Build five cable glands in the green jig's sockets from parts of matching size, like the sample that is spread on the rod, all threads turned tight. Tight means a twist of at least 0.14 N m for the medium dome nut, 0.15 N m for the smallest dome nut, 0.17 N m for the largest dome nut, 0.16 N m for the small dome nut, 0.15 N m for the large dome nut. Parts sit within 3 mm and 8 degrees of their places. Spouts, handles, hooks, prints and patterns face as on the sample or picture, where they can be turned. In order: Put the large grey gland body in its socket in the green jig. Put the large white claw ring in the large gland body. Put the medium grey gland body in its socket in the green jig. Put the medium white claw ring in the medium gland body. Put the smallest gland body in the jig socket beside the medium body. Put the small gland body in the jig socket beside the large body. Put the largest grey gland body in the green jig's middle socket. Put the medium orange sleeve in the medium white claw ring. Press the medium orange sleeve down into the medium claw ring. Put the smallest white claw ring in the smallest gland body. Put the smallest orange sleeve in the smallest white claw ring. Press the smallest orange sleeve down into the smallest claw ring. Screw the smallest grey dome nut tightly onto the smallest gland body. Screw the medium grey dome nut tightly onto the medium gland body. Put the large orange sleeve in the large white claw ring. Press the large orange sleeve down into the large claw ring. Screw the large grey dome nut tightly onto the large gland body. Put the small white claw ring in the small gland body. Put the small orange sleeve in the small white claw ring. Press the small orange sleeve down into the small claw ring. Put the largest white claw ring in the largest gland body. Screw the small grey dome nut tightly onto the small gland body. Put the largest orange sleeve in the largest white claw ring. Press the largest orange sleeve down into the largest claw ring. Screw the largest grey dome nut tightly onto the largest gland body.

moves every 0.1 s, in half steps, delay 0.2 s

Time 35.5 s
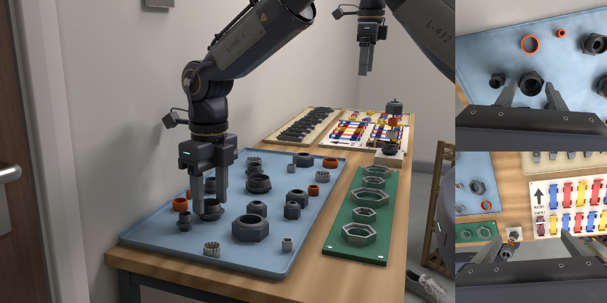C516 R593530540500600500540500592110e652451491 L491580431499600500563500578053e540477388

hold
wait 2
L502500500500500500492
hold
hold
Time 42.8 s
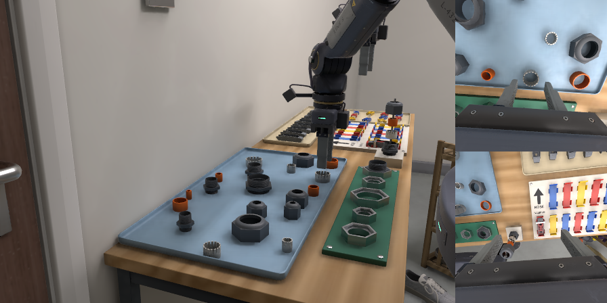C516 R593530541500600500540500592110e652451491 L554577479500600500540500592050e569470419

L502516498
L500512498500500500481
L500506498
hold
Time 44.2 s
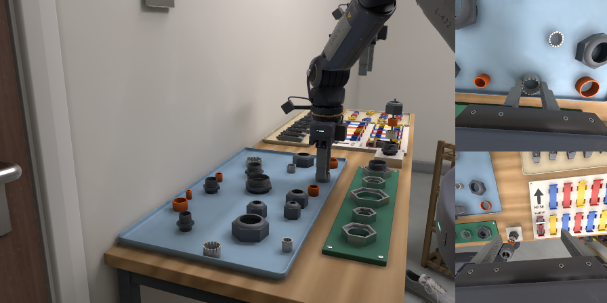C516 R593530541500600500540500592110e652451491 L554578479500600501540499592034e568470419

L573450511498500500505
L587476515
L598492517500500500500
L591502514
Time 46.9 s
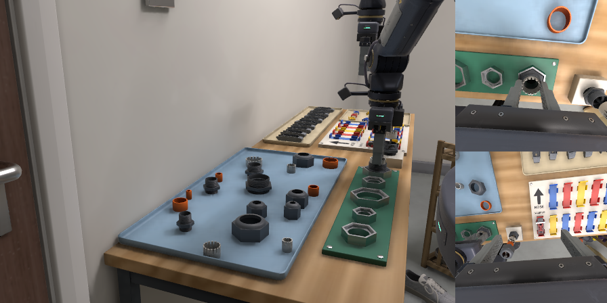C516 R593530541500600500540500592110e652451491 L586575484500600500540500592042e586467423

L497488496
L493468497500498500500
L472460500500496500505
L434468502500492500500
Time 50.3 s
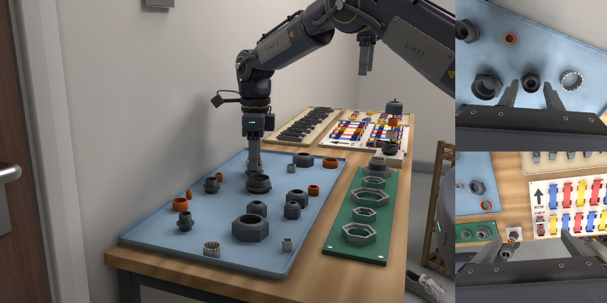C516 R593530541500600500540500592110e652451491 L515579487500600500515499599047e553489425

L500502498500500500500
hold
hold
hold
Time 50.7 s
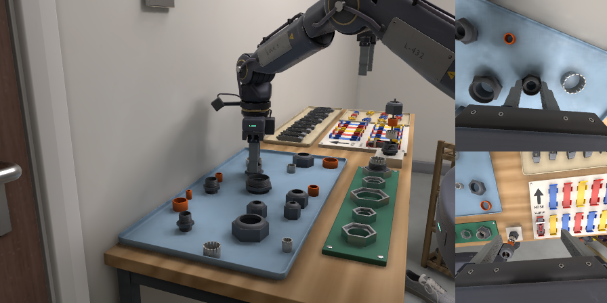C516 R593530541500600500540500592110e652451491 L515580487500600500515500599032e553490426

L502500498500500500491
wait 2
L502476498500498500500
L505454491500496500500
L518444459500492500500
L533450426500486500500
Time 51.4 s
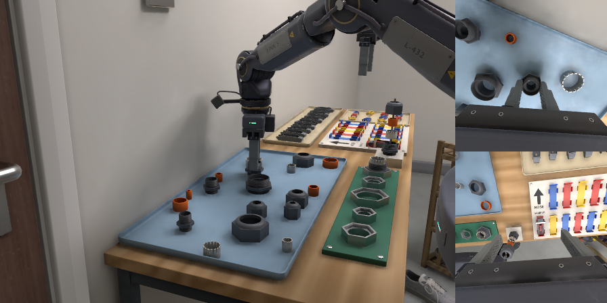C516 R593530541500600500540500592110e652451491 L516574486500600500513500599031e554487424

L542466404500484500500
L548484395500484500500
L546496395500482498500
L548498393500480498500
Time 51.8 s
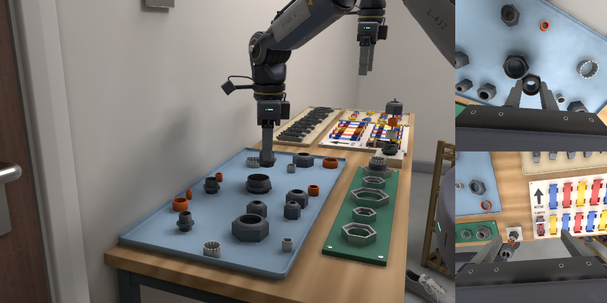C516 R593530541500600500540500592110e652451491 L525568465499600501501499600031e560470410

L548500393498480500500e525452429
L547500397498482500500e526460431
L546500395500482498500e529462431
L546498395500482498500
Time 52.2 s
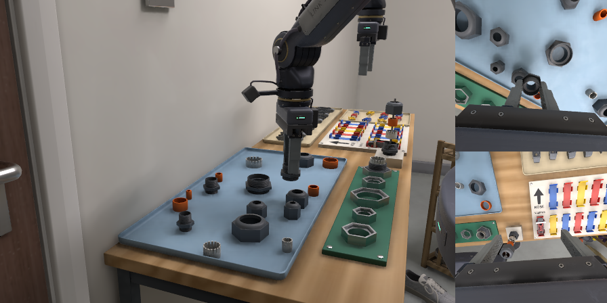C516 R593530541500600500540500592110e652452491 L534568446499600500488500599031e566459395

L548500393500482500500
L548502393498482500500
L547504397498482498500
L543508402500484498500
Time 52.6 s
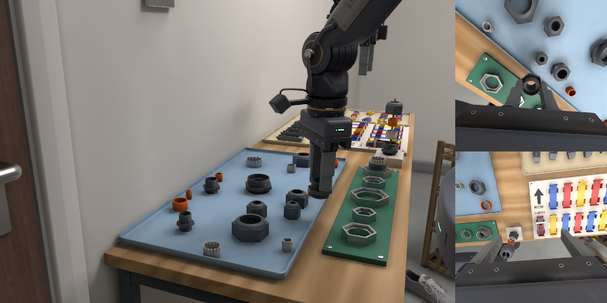C516 R593530540500600500540500592110e652451491 L545569420499600500473500596031e574452379

L534514422500488500500
L524516448498490500500
L512510476
hold
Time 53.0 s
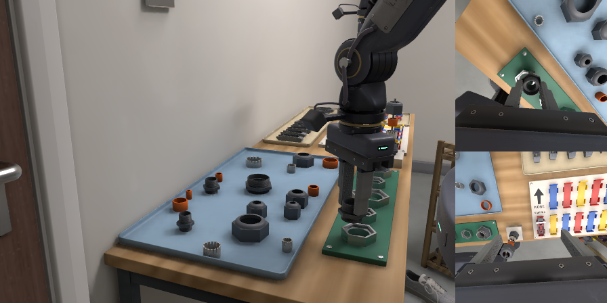C516 R593530540500600500540500592110e651451491 L551572406500600500464500593031e578450369

L502498498500500500500
hold
L502500500
L507506503
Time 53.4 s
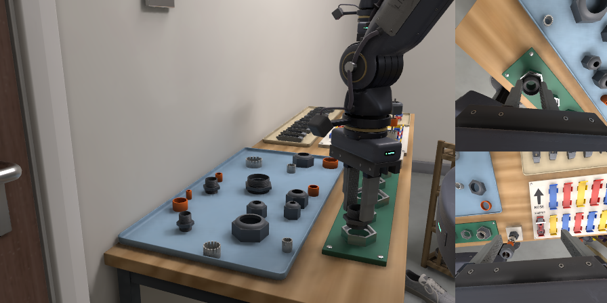C516 R593530541500600500540500592110e651451492 L552572405500600500464500593031e579450368

L511510506502500502500
L511514504
L504514501
L502514498
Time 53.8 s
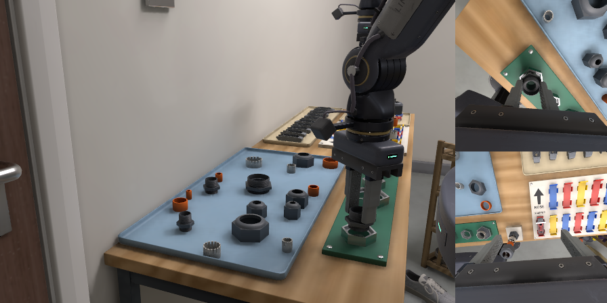C516 R593530541500600500540500592110e651451491 L553575407499600501464499593031e578450371

L502514498
L502516498
L500514500
L502508498
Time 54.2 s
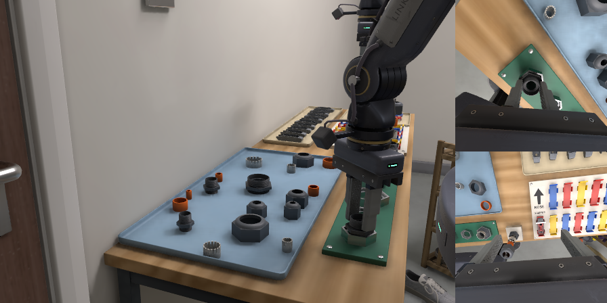C516 R593530541500600500540500592110e652451491 L553578407499600501464499593032e575451374

L502502498
hold
hold
L502502498500500500510
L502502498500500500508
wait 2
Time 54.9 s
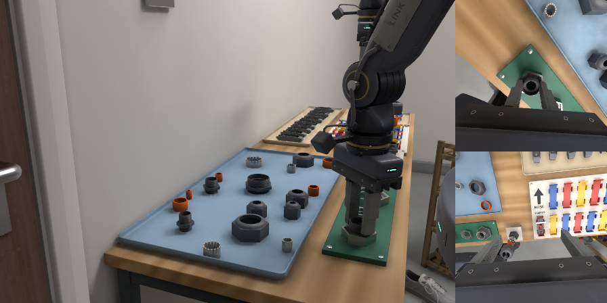C516 R593530541500600500540500592110e651451491 L553578407499600501464499593031e575451375

hold
hold
L502488498
L500468498
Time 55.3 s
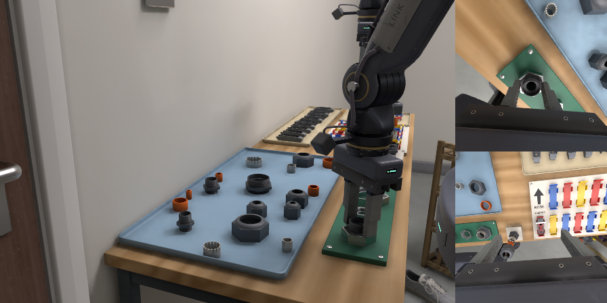C516 R593530541500600500540500592110e652451491 L553579407499600501464499593039e575451376

L483458495500508500500
L452462489500518500500
L425474486500526500503
L414486483498530500500
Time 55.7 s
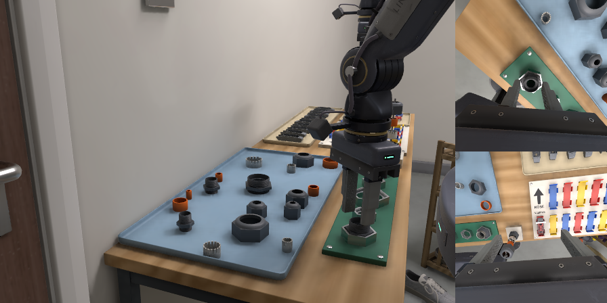C516 R593530540500600500540500592110e652451491 L548572406499600501470499595039e577450368

L412494482498532500500
L414498483500534500500
L414500481500534502500
L414500481500534502500
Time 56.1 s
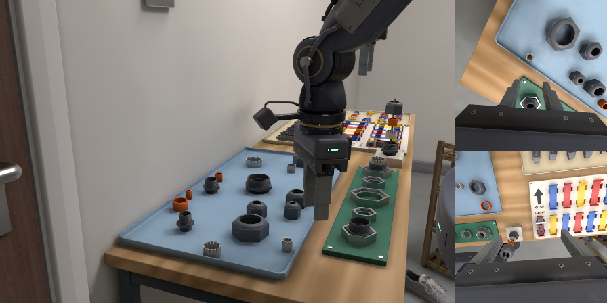C516 R593530541500600500540500592110e652451491 L529570402500600500494500600042e569453368

L412500482500534500500
L412500484500534500500
L414504483500532502500
L416508483500532502500
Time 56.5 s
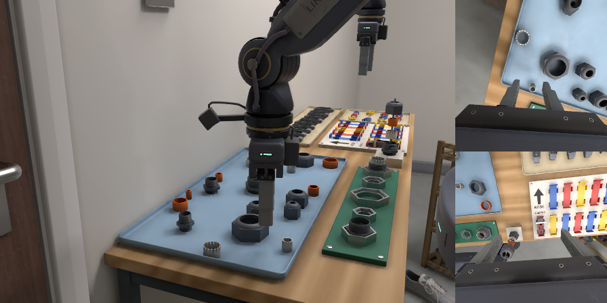C516 R593530540500600500540500592110e652451491 L510570399500600500519500598042e560458369

L431510487500526500500
L450514490500520502500
L473514494500512502500
L491506497
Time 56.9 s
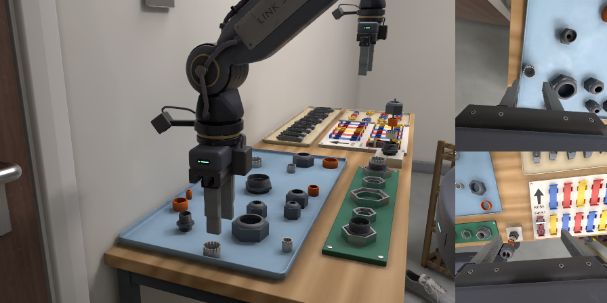C516 R593530540500600500540500592110e652451491 L495573396500600500538499593042e550465369

hold
hold
hold
L502514502
L503530504
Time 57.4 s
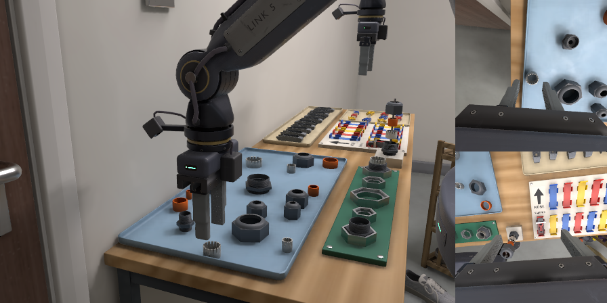C516 R593530540500600500540500592110e652451491 L493573396500600500540500592042e549466370

L502534502
L502526498
L502518498
L502510500500502500481
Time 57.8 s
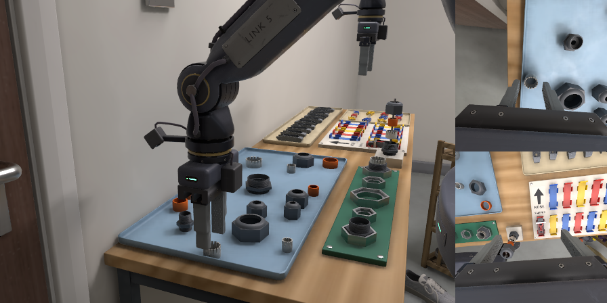C516 R593530540500600500540500592110e652451491 L493579396500600500539500592042e546468371

L502506500
hold
hold
hold
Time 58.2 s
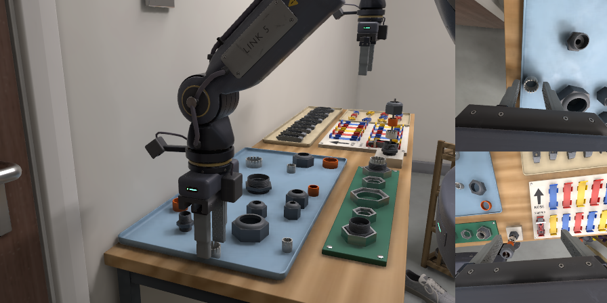C516 R593530540500600500540500592110e652451491 L493582396500600500540500592042e545469372

hold
hold
L502498500500500500495
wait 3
L502478498
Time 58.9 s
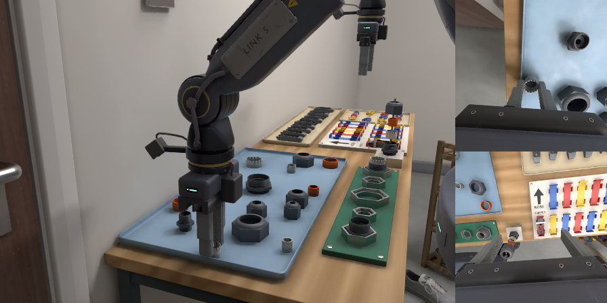C516 R593530540500600500540500592110e652451491 L494582396500600500540500592027e545469372

L506454499
L531438505
L560438511
L583456515
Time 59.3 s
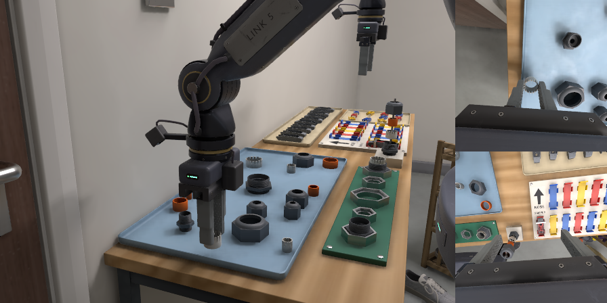C516 R593530540500600500540500592110e652451491 L498572397500600500540500592027e550464370

L600476517
L604492518
L606498520
L607500522
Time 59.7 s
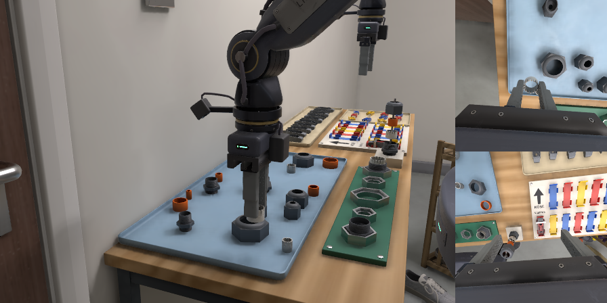C516 R593530540500600500540500592110e652451491 L519567401500600500540500592027e563456366

L604500520
L604502520
L598504517
L579506514
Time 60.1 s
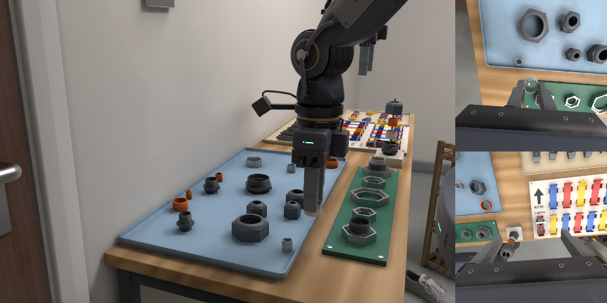C516 R593530540500600500540500592110e652451491 L539568405499600500540500592027e573452364

L554508510
L529506504
hold
hold
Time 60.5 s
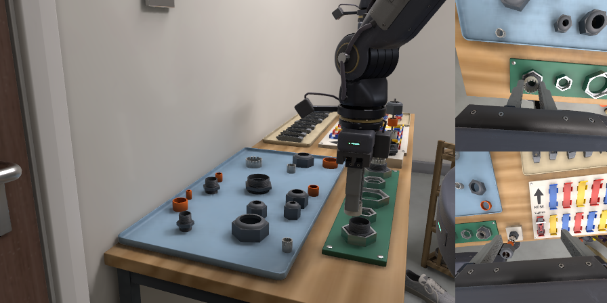C516 R593530541500600500540500592110e651451492 L551569408500600500540500592027e576451364

hold
L507506495
L515512494
L511512494
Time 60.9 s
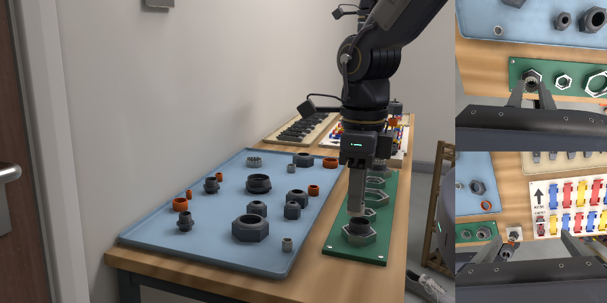C516 R593530541500600500540500592110e651451492 L552570407500600500540500592027e576451364

L506510497
L502510498
L502512498
L502512498
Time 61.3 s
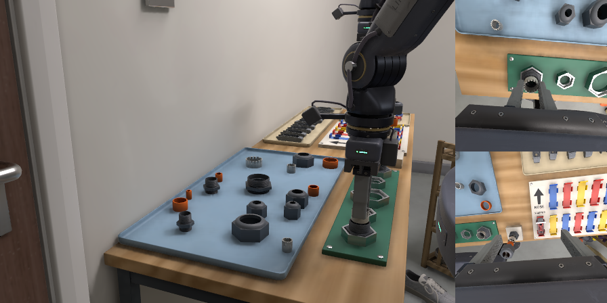C516 R593530541500600500540500592110e651451491 L553573407500600500540500592027e575451366

L502512498
hold
hold
hold
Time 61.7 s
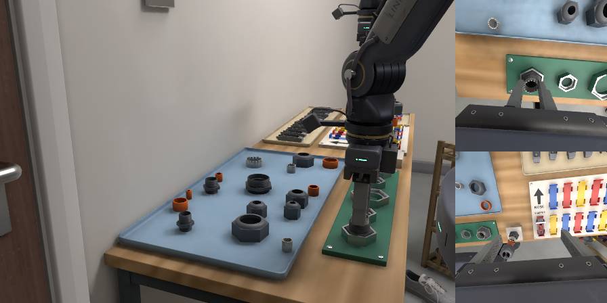C516 R593530541500600500540500592110e652451491 L553575407500600500540500592027e574451368

L500500500500500502510
L500500500500500500508
hold
L502500498
hold
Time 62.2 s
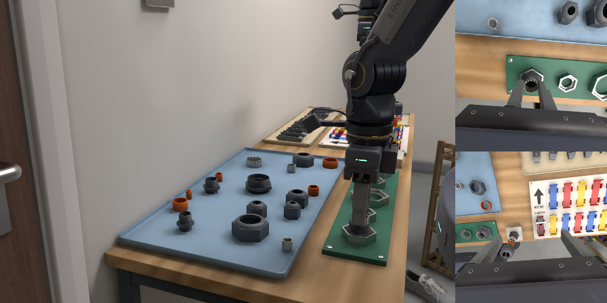C516 R593530541500600500540500592110e652451491 L553575407500600500540500592035e573452368

hold
L498488498500498502500
L494468499
L470462505500496500500
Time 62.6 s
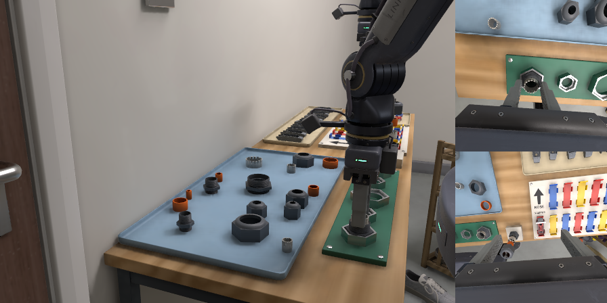C516 R593530541500600500540500592110e652451491 L553575407500600500540500592035e574451367

L433470511500494500500
L405482515500490500500
L397492516500490500500
L397498514500490500500
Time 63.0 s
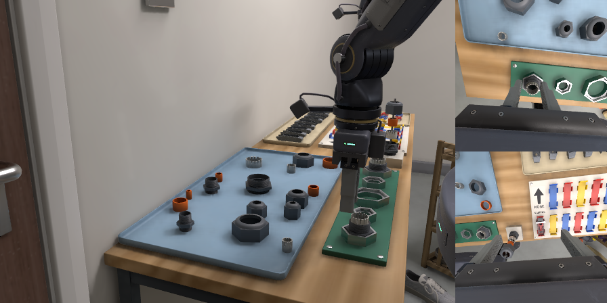C516 R593530540500600500540500592110e652451491 L543568409499600500536500593035e572452366

L397498514500490500500
L397498516500488502500
L399498516500488502500
L397500514500490500500
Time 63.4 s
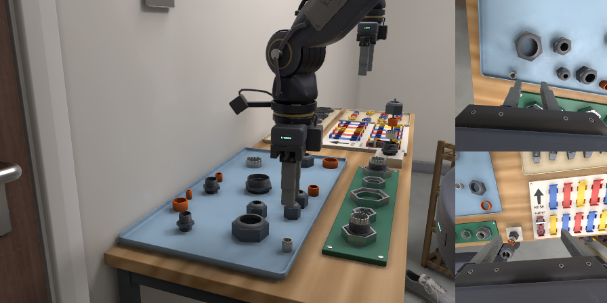C516 R593530541500600500540500592110e652451491 L520567412500600500529500596035e561457374

L399504516500490500500
L401508516500490502500
L403512515500490502500
L419518513500490502500
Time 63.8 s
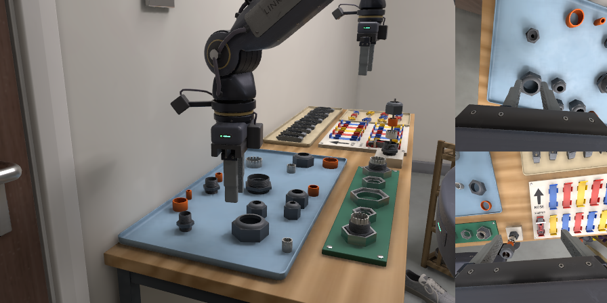C516 R593530541500600500540500592110e652451491 L494568416500600500520500598035e549466381

L443524509
L470520503502496502500
L490510500
hold
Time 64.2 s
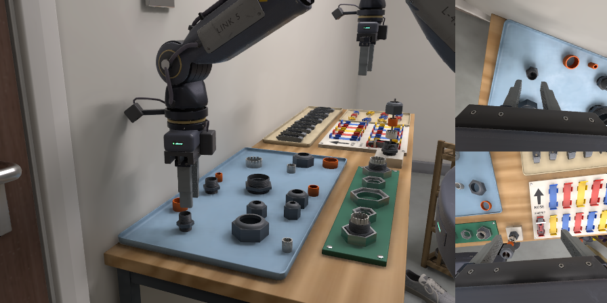C516 R593530541500600500540500592110e652451491 L481573418500600500515500599035e541475385

hold
hold
L502512502
L502524502
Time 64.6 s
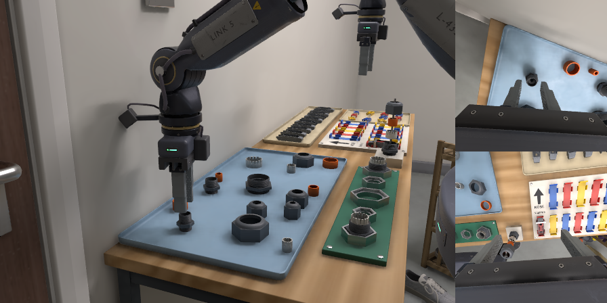C516 R593530540500600500540500592110e652451491 L481573418500600500515500599035e540476385

L502524500
L502518500
L502514498
L502510498498500500479
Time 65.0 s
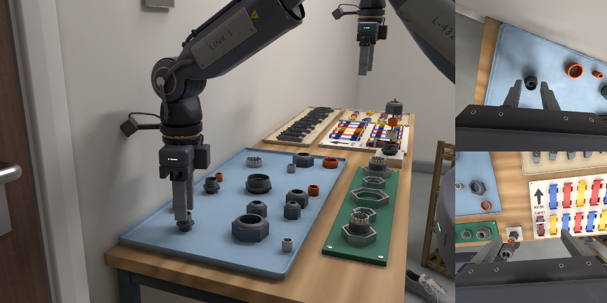C516 R593530540500600500540500592110e652451491 L481578419500600500515500599035e539478386

L502506498
hold
hold
hold
